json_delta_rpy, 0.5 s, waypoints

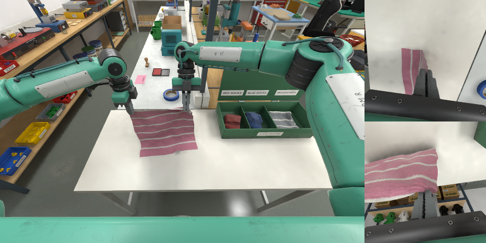R 568 -15 230, -46 0 -89, 3 -100 -1, 2. L 559 218 218, 1 0 -100, 100 1 1, 2. Base. Head 0 49. Camera 135 1 635, 66 0 -75, 0 -100 0

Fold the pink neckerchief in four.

{"right": {"position": {"x": 52.2, "y": 0.8, "z": -39.6}, "rotation": {"roll": 0.3, "pitch": -5.4, "yaw": 0.0}, "grip": 0.05}, "left": {"position": {"x": 54.2, "y": 0.0, "z": -40.1}, "rotation": {"roll": 0.0, "pitch": -0.2, "yaw": 0.0}, "grip": 0.00}, "base": {"forward": 0.0, "left": -0.1, "turn_left": 0.0}}
